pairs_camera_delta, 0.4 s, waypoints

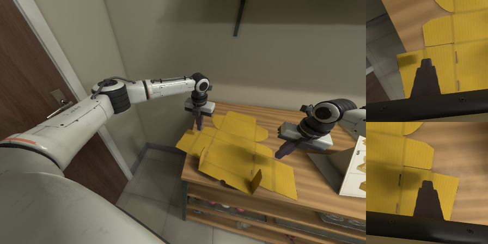R 410 141 528, 1 66 75, 89 34 -31, 0. L 88 30 657, 10 70 71, 88 27 -39, 0. Base. Head 28 41. Camera 1343, 0 -76 -66

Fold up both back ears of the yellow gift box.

R: position x=+45 y=-14 z=+38 rotation rx=+5.5 ry=+4.4 rz=-4.5 | L: position x=+5 y=-27 z=+52 rotation rx=+8.7 ry=+0.4 rz=-1.0 | base forward=+0 left=+0 turn_left=+0.0
